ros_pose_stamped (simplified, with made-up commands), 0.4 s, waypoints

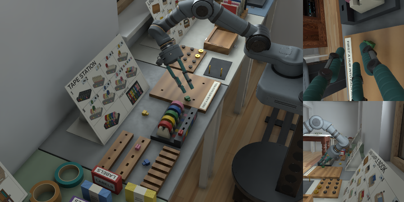R 443 222 78, -68 34 -65, 69 58 -42, 36. Base. Camera -18 1525 1232, 33 -67 -67, -90 -44 -1
pose: {position: {x: 0.4432, y: 0.2220, z: 0.0779}, orientation: {x: -0.455, y: -0.787, z: 0.027, w: 0.417}}
gripper: {position: 0.0359}
base: {forward: 0.0000, left: 0.0000, turn_left: 0.000}

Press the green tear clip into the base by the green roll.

pose: {position: {x: 0.4440, y: 0.2358, z: 0.0666}, orientation: {x: -0.441, y: -0.756, z: -0.005, w: 0.484}}
